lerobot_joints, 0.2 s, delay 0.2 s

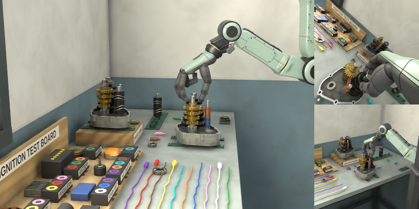R joints -43 -10 131 -3 -85 6, 370 282 159, -1 0 -100, 80 60 -1, 35, tips 21 30 147, 30 83 149, 7 86 149, -13 51 67. Torso joints 788. Base. Camera -426 1607 457, 57 -79 -21, -81 -59 0
{"j1.pos": -43.0, "j2.pos": -9.6, "j3.pos": 130.7, "j4.pos": -3.3, "j5.pos": -84.6, "j6.pos": 5.6, "grip.pos": 31, "thumb_x.pos": 20.6, "thumb_y.pos": 29.9, "thumb_z.pos": 147.5, "index_x.pos": 30.0, "index_y.pos": 82.5, "index_z.pos": 148.9, "middle_x.pos": 7.2, "middle_y.pos": 86.3, "middle_z.pos": 149.2, "ring_x.pos": -13.4, "ring_y.pos": 50.7, "ring_z.pos": 67.2, "t1.pos": 788.3, "forward.pos": 0.0, "left.pos": 0.0, "turn_left.pos": 0.0}

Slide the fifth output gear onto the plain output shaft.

{"j1.pos": -43.2, "j2.pos": -10.0, "j3.pos": 130.0, "j4.pos": -3.4, "j5.pos": -83.3, "j6.pos": 5.8, "grip.pos": 18, "thumb_x.pos": 23.6, "thumb_y.pos": 64.9, "thumb_z.pos": 134.5, "index_x.pos": 29.0, "index_y.pos": 67.5, "index_z.pos": 144.9, "middle_x.pos": 7.2, "middle_y.pos": 68.3, "middle_z.pos": 142.2, "ring_x.pos": -13.4, "ring_y.pos": 51.8, "ring_z.pos": 68.2, "t1.pos": 788.3, "forward.pos": -0.1, "left.pos": 0.0, "turn_left.pos": 0.0}
